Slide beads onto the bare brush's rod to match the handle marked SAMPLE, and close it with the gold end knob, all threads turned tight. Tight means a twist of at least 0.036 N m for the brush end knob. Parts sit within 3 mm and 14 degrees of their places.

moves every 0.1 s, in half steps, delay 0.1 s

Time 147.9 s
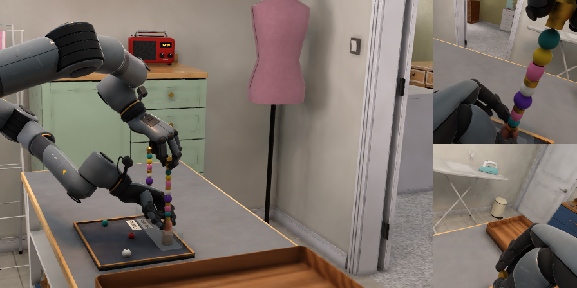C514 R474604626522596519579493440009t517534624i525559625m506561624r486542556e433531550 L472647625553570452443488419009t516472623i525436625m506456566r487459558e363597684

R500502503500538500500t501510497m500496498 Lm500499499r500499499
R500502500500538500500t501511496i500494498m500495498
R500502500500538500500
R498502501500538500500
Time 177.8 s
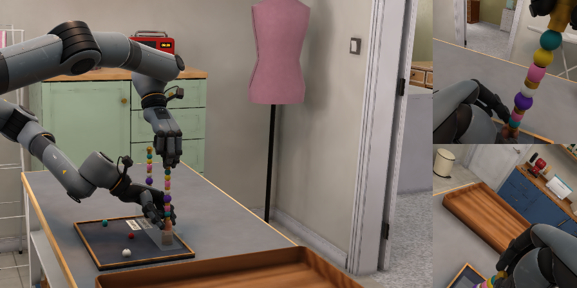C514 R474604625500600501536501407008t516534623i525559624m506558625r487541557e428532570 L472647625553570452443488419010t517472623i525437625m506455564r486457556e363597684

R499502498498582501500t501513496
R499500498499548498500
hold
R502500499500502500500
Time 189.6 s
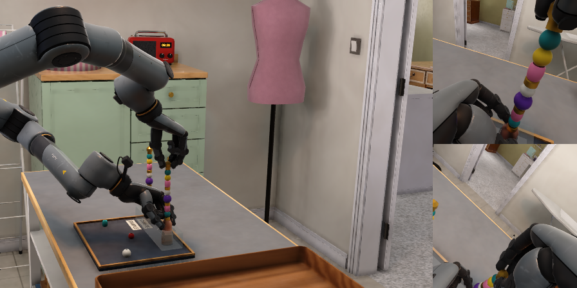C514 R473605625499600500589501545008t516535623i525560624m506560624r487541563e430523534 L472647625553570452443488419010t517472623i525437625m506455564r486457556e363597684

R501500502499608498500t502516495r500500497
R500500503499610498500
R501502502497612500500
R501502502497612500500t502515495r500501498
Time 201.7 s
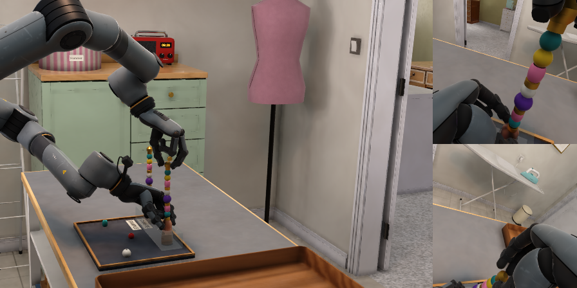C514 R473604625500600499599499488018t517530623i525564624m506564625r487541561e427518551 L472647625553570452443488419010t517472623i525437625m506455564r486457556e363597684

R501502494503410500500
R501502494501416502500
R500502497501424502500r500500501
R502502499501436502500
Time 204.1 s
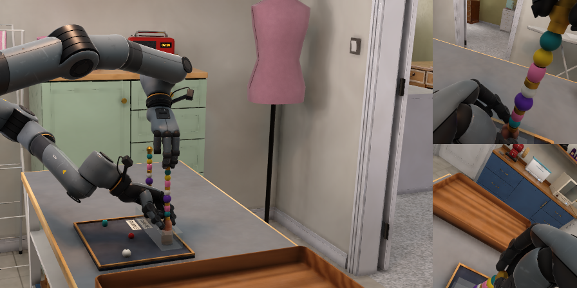C514 R474604625500600500515500401008t516535623i525559624m506559624r487541557e426537577 L472647625553570452443488419010t517472623i525437625m506455564r486457556e363597684

R499500498500524500500
hold
hold
Rt503515495i499493498m500491496r500501500
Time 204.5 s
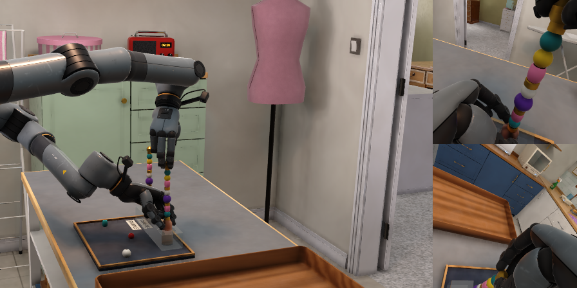C514 R474604625500600500488500401008t516535623i525559624m506559624r487542557e425545581 L472647625553570452443488419010t517472623i525437625m506455564r486457556e363597684

R500500500500494500500t501507498i500497499m500496498
R500500500500464500500t500499500i500500499m500501500r500499500
R500500500500432500500i500501500r500499500
R498500501500412500500t499498500i500501500m500502500e498418456
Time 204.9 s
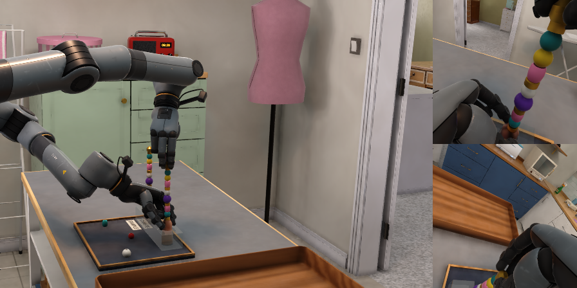C514 R474604625500600500500500400009t517534623i525560624m506560624r486543557e425541580 L472647625553570452443488419010t517472623i525437625m506455564r486457556e363597684

R498500501500400500500t499498500i500502500m500502500
R497500500500398500500i500502500m500503500
R497500500501396502500t500498500
R497500500501396502500t500499500m500501500
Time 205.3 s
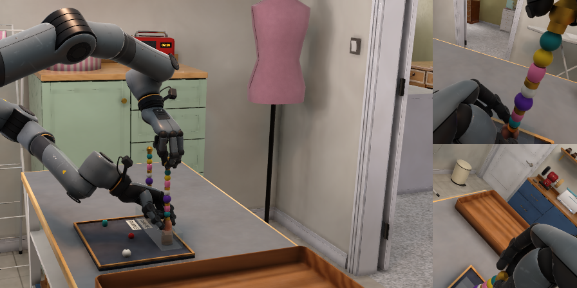C514 R474604625500600499566499425014t516531623i525562624m506562625r487542557e426525568 L471647625553570452443488419010t517472624i525437625m506455564r486457556e363597684

R497502500503398500500
R497502500503396500500m500501500r500499503
R496502498500398500500t500499500i500501500r500499505e506496408
R498502497500402500500i500502501r500500507
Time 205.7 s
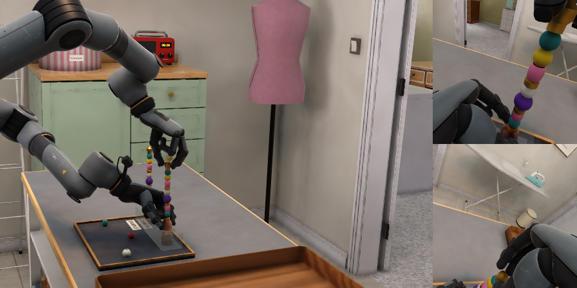C514 R473604625500600500600500495016t516530623i525563624m506564625r487542557e427518549 L472647625553570452443488419010t517472624i525437625m506455564r486457556e363597684

R500502497501408502500t500498501r500499506
R502504496501422502500r500499505
R503504495501436502500t501500501i500499500m500499500
R503502498501460502500t501505500i499494500m500495500
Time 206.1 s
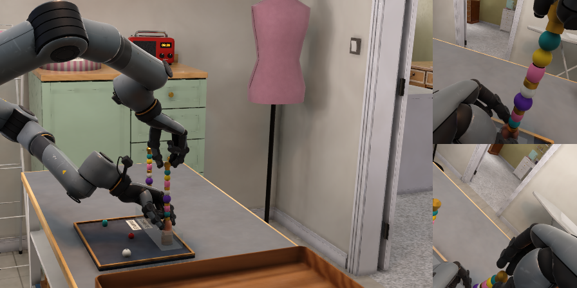C514 R473604625501600499580500560019t516529624i525565625m506565625r487540565e430523532 L472647625553570452443488419010t517472624i525437625m506455564r486457556e363597684

Rt500506500
Rt500506500m500495500
R500502503501504502500t500505499i500498499m500498499
R498504501501518502500t501511496i500496498m500495497r500501498
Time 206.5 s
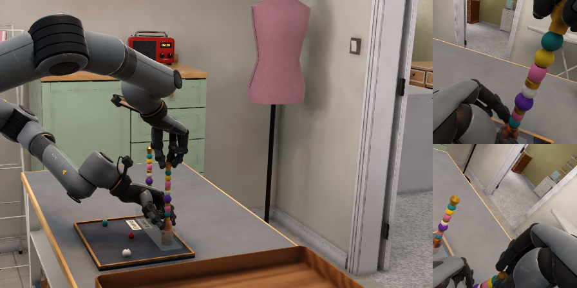C514 R473604625500600500568500573011t517533624i525559625m506561625r487540566e431527527 L472647625553570452443488419010t517472624i525437625m506455564r486457556e363597684

R500504500500540500500t502515494i500494497m500493496r500500497e490464536 Lt501490497
R500502500498564501500t502512496i500495498m500494497
R500500503498584501500t502515495i499493498m500491497r500500497
R501500504499596498500t503518494i499492498m500490496r500500497
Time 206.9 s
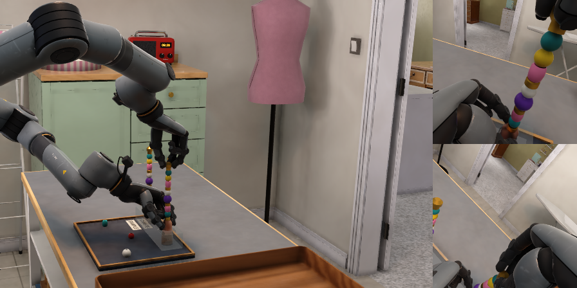C514 R473605625499600500586501551008t516535623i524558624m506561624r487540564e429521534 L472647625553570452443488419010t516472623i525437625m506455564r486457556e363597684

R502502503499602498500t503519493i499492497
R501502502499606498500t503518494r500500497e487498602
R500502500497606500500t503517494i499494497
R500502500497604500500t503516495i500495498m500491496r500501497
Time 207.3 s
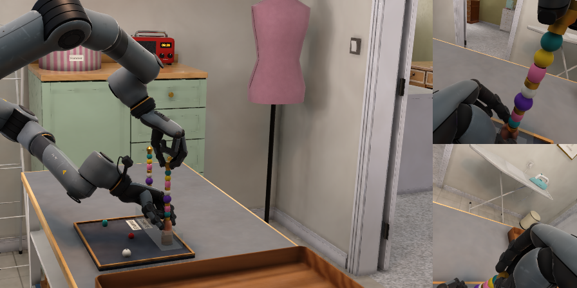C514 R473605625500600501598501479007t516535623i524557624m506561624r487540561e426517553 L472647625553570452443488419010t516472623i525437625m506455564r486457556e363597684

R501502502497606500500t503515495
R500502500498606501500r500501498
R499502498498604501500r500501499 Lt504490498
R500502497498598501500
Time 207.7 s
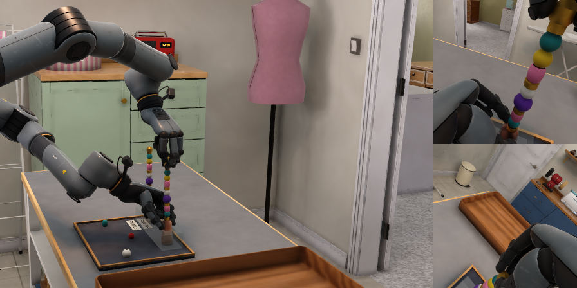C514 R474604625500600500553500415007t516535623i524557624m506561624r487541558e426527571 L472647625552570452442488419009t516472623i525437625m506455564r486457556e363597684

R502502499500588500500
R499502498499566498500
R499502498500530500500t504514495i500497499r500501499
R500502500500506500500t504512496i500499500m500491496
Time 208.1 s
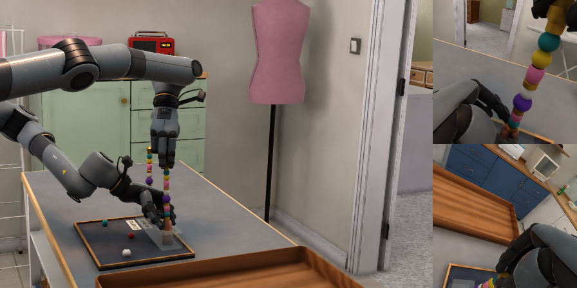C514 R474604625500600500491500400007t515535623i524556623m506561624r487542557e425543581 L472647625552570452443488419010t516472623i525437625m506455564r486457556e363597684

Rt505514496i500498500m500490496
Rt505514495
Ri500497499 Lt502495499i499506498
Rt502513496m500489496 Lt500501500i500501500
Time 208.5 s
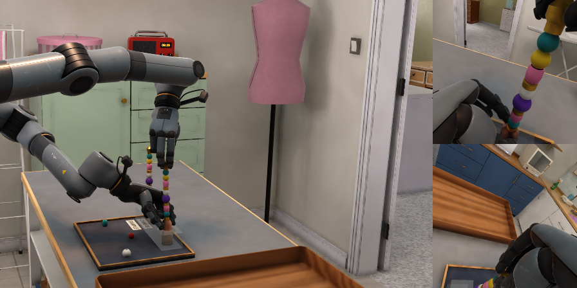C514 R474604625500600500489500401006t518536623i524555624m506561625r486543556e425544582 L471647625553570452442488419010t516472623i525437625m506455564r486457556e363597684

R502502499 Li500499500
R503502500 Lt500502500i500498500
R504502502t500510497i500499500m500491496 Lt500502500i500498500
R505502503t499507498i500501500m500494497 L500500500t500503500i500497500
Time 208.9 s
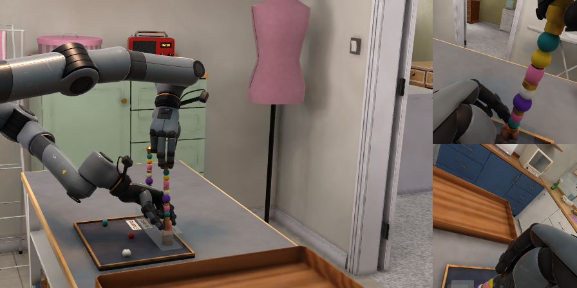C514 R474604625500600500489500401005t519536623i524555623m506561625r486543556e425545582 L472647625553570452443488419012t515474623i525435625m506455564r486457556e363597684

R504502502t499503499m500497499 L495498504t501508500i501491499m500501504r500501504
R503502500t500501500i500499500m500499500 L489496509m500501507r500502506
Rt500499500i500501500m500501500 L478494515i501493500m500502508r500503507
Rt500499500m500501500 L466490525m500500506r500501506
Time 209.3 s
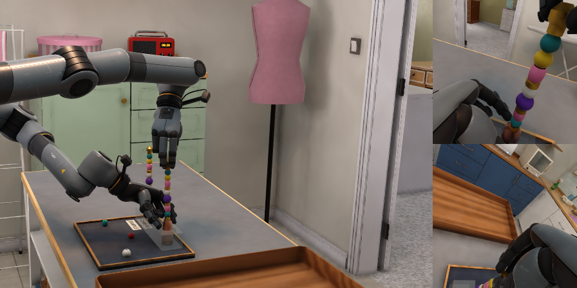C514 R475604625500600500489500401007t519535623i524556624m506562625r486543556e424546583 L470646626553570452443488419022t516480623i526428625m506456567r487459560e362597685

R498498501t500498500i500503500m500502500 L452482536m500500504r500500504
R498490501t500497500i500503500m500503500 L441472544m500499503e448476554
R498476501t499490500i501510501m500509500r500499504 L435464547r500500502e444466558
R500462500t499487500i501514501m500511500r500499505 L435458544e440464553
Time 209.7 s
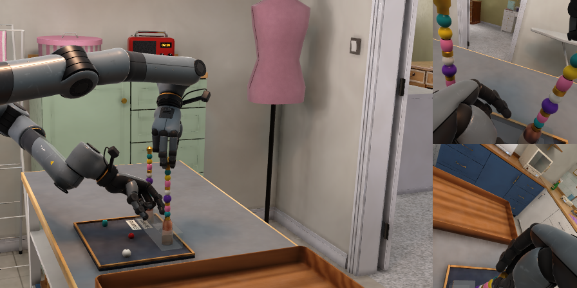C514 R475604626500600500489500401012t519533623i525558624m506564625r486543556e424546583 L460642633553570452443488419025t516482623i526425625m506456574r487460565e353594694

R500458490500496497500t499489500i501513501m500508500r500499505 L443456540e444464545
R497464474500488490500t499494500r500499506 L454460532e453466534
R493468459502480483500r500499505 L468470520500502500500
R491468451504478482500r500499504 L480478511
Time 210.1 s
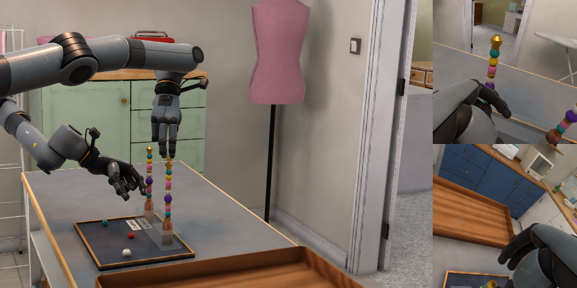C514 R475595623504600500493500400036t517521624i526572625m506574625r487541562e425536578 L448633642553570452443488419026t516482623i526425625m506456575r487460567e341587703

R490466449502476480500i500501500r500499502e492414425 L489488506
R489466450501474482500
R489466450501476482500r500500501
R491468453501478482500
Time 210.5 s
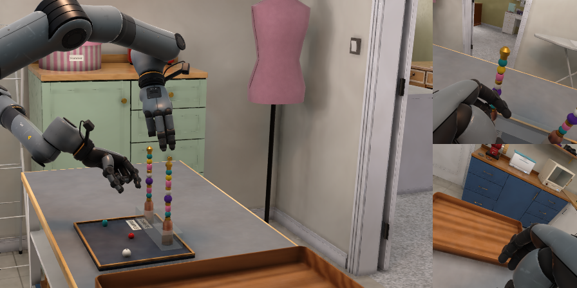C514 R473588612518598504512502401037t517520624i526574625m506574625r487540566e424517561 L445629644553570452442488419026t516482623i526425625m506456575r487460567e337584705

R492474458500480484500
R491478463500482487500
R494484474500486490500
R498490484499492493500
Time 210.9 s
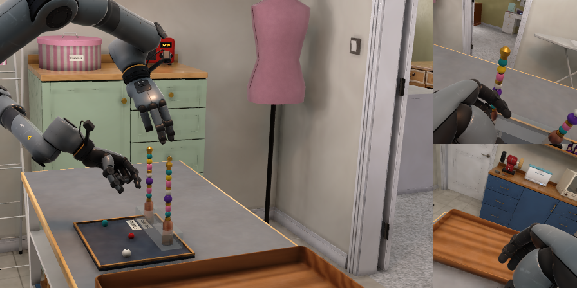C514 R472581603530595509528501404037t517520624i526574625m506574625r487540567e420508547 L445630644552570452442488419026t516482623i526425625m506456575r487460567e337584705

R498496491
hold
R502500499500500500500
hold
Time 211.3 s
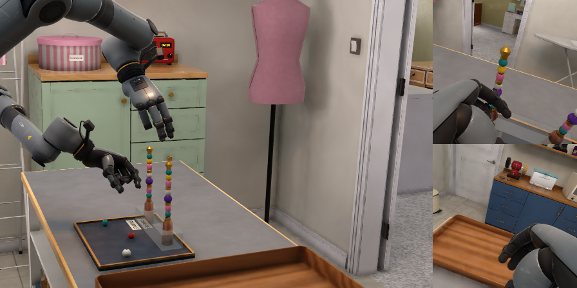C514 R472580601532594511531500405037t517520624i526574625m506574625r487540567e419506544 L445630644552570452442488419026t516482623i526425625m506456575r487460567e337584705

hold
hold
hold
hold
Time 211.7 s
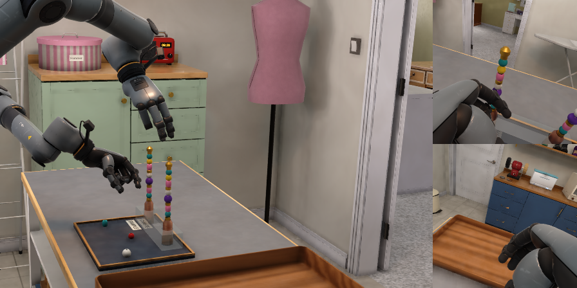C514 R472579601532594511531500405037t517520624i526574625m506574625r487540567e419506543 L445630644552570452442488419026t516482623i526425625m506456575r487460567e337584705

hold
hold
hold
hold
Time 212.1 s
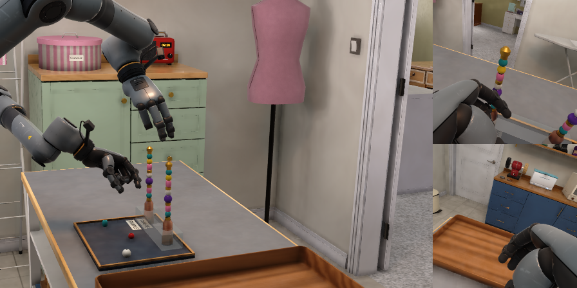C514 R472579601532594511531500405037t517520624i526574625m506574625r487540567e419506543 L445630644552570452442488419026t516482623i526425625m506456575r487460567e337584705

done
